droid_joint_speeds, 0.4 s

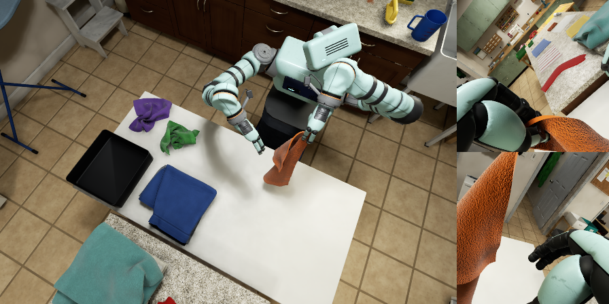R joints 100 41 -19 77 130 -118 47, 553 -64 1195, -11 27 -96, 56 81 17, 61, tips 13 3 104, 18 76 105, 3 76 105. L joints 148 55 -77 85 129 -118 106, 512 76 1293, 21 1 -98, -97 -8 -21, 0, tips 13 -34 104, 18 -42 106, 3 -42 105. Torso joints 160. Base. Camera 927 10 2014, -34 -16 -93, -45 89 1

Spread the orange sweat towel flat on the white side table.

[0.00, 0.00, 0.00, 0.00, 0.00, 0.00, 0.00, 0.25, 0.000, 0.000, 0.000, 0.000, 0.000, 0.000, 0.000, 0.000, 0.000, 0.00, 0.00, 0.00, 0.00, 0.00, 0.00, 0.00, 1.00, 0.000, 0.000, 0.000, 0.000, 0.000, 0.000, 0.000, 0.000, 0.000, 0.000, 0.000, 0.000, 0.000]
